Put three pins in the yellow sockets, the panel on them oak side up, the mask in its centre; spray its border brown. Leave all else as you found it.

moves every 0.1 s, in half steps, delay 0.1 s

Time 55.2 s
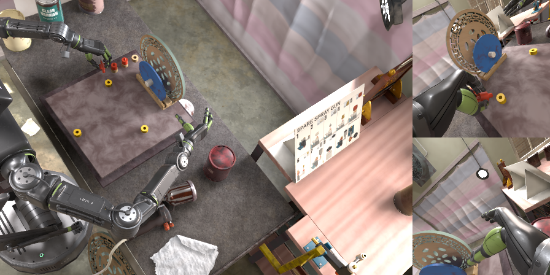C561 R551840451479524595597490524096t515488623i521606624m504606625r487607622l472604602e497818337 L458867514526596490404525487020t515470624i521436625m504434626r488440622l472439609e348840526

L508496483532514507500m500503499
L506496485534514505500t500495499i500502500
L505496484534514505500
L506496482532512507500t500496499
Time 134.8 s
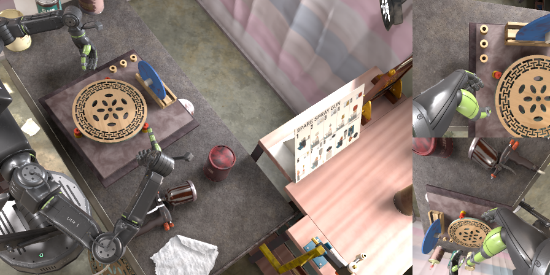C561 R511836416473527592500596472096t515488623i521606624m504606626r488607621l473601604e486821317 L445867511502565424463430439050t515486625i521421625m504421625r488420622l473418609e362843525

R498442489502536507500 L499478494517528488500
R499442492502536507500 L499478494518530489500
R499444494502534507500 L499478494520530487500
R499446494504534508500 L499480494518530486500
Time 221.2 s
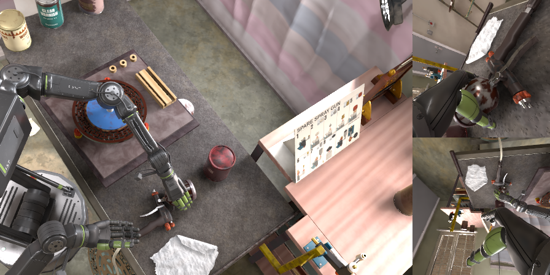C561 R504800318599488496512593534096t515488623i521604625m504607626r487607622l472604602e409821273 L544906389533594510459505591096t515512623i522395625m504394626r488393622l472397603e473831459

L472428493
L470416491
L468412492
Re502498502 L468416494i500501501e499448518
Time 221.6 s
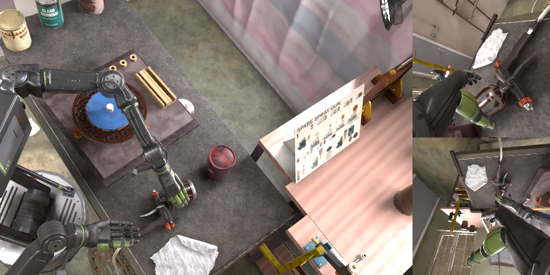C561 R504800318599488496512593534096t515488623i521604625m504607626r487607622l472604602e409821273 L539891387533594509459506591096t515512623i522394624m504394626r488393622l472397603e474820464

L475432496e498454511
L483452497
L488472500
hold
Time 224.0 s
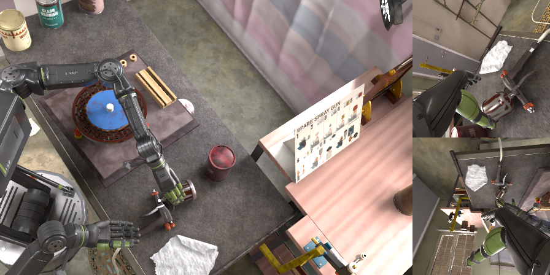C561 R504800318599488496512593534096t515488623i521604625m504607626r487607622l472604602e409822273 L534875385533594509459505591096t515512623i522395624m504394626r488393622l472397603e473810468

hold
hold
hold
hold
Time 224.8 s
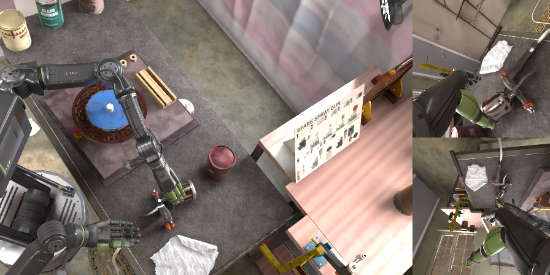C561 R504800318599488496512593534096t515488623i521604625m504607626r487607622l472604602e409822273 L534875385533594509459505591096t515512623i522395624m504394626r488393622l472397603e473810468

hold
hold
hold
hold
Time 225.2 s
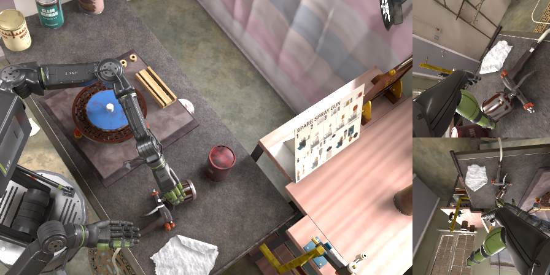C561 R504800318599488496512593534096t515488623i521604625m504607626r487607622l472604602e409822273 L534875385533594509459505591096t515512623i522395624m504394626r488393622l472397603e473810468

hold
hold
hold
hold
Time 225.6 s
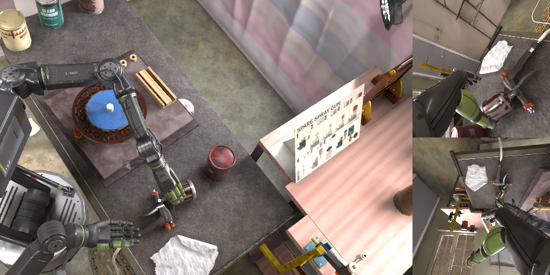C561 R504800318599488496512593534096t515488623i521604625m504607626r487607622l472604602e409822273 L534875385533594509459505591096t515512623i522395624m504394626r488393622l472397603e473810468

hold
hold
hold
hold
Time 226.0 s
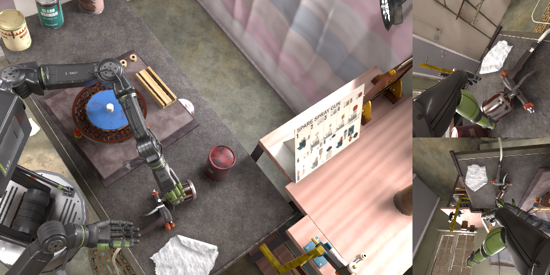C561 R504800318599488496512593534096t515488623i521604625m504607626r487607622l472604602e409822273 L534875385533594509459505591096t515512623i522395624m504394626r488393622l472397603e473810468

hold
hold
hold
hold
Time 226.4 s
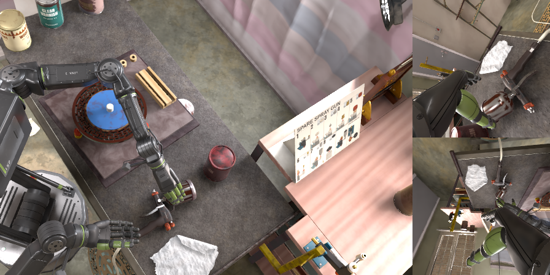C561 R504800318599488496512593534096t515488623i521604625m504607626r487607622l472604602e409822273 L534875385533594509459505591096t515512623i522395624m504394626r488393622l472397603e473810468

hold
hold
hold
hold
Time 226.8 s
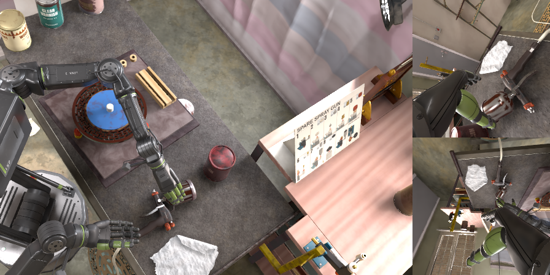C561 R504800318599488496512593534096t515488623i521604625m504607626r487607622l472604602e409822273 L534875385533594509459505591096t515512623i522395624m504394626r488393622l472397603e473810468

hold
hold
hold
hold
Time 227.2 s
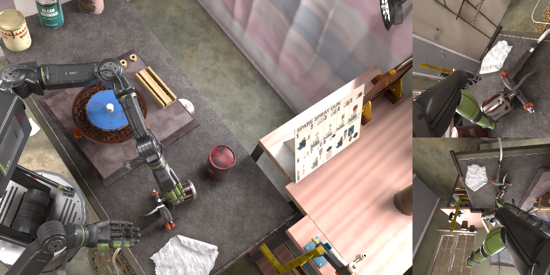C561 R504800318599488496512593534096t515488623i521604625m504607626r487607622l472604602e409822273 L534875385533594509459505591096t515512623i522395624m504394626r488393622l472397603e473810468

hold
hold
hold
hold
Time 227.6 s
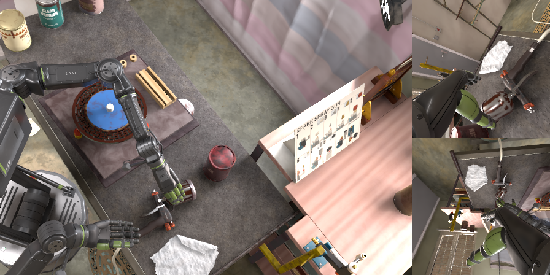C561 R504800318599488496512593534096t515488623i521604625m504607626r487607622l472604602e409822273 L534875385533594509459505591096t515512623i522395624m504394626r488393622l472397603e473810468

hold
hold
hold
hold
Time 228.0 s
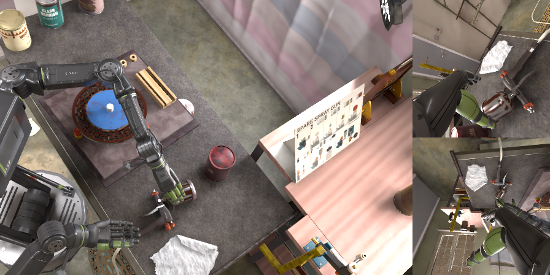C561 R504800318599488496512593534096t515488623i521604625m504607626r487607622l472604602e409822273 L534875385533594509459505591096t515512623i522395624m504394626r488393622l472397603e473810468

hold
hold
hold
hold
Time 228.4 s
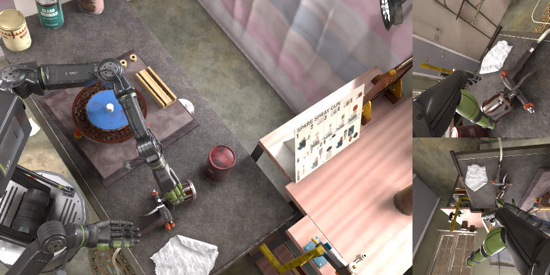C561 R504800318599488496512593534096t515488623i521604625m504607626r487607622l472604602e409822273 L534875385533594509459505591096t515512623i522395624m504394626r488393622l472397603e473810468

hold
hold
hold
hold
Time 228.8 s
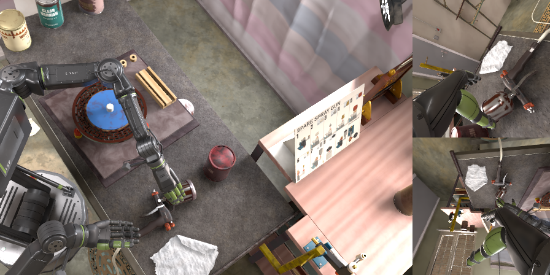C561 R504800318599488496512593534096t515488623i521604625m504607626r487607622l472604602e409822273 L534875385533594509459505591096t515512623i522395624m504394626r488393622l472397603e473810468

hold
hold
hold
hold
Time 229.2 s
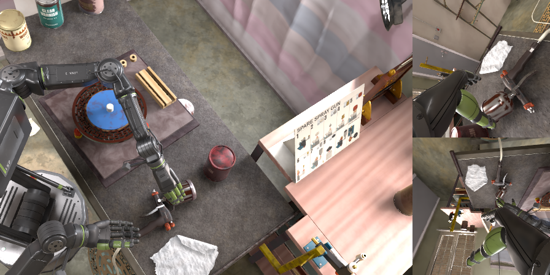C561 R504800318599488496512593534096t515488623i521604625m504607626r487607622l472604602e409822273 L534875385533594509459505591096t515512623i522395624m504394626r488393622l472397603e473810468

done
